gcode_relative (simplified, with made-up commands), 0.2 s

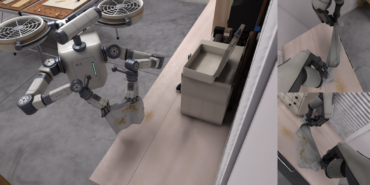R 342 36 262, 1 -1 -100, 52 86 0, 0, tips 17 53 119, 19 62 127, 4 50 121, -12 52 122, -28 54 109. L 298 211 262, -29 18 -94, -80 49 34, 0, tips 16 -46 121, 21 -60 125, 3 -58 125, -12 -54 122, -28 -55 109. Camera 1235 44 1207, -71 16 -69, 30 95 -9

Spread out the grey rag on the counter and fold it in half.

T1 G91 G1 X0.9 Y0.4 Z-16.6 A0.0 B0.0 C-0.7 S0.0
T2 G91 G1 X0.8 Y0.3 Z-17.0
